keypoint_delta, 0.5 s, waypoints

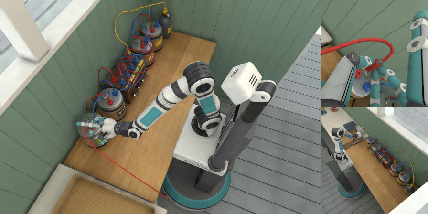R -357 1052 508, -95 27 17, 18 2 98, 11, tips 0 -14 145, 101 -33 139, 5 12 145, -6 12 144, -111 -36 130. Base. Camera 1395, 0 86 51, 100 0 0

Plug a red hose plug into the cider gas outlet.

R446587521497471538513472548t500532473i500500500m486472476r512475479l500500500 B500500500
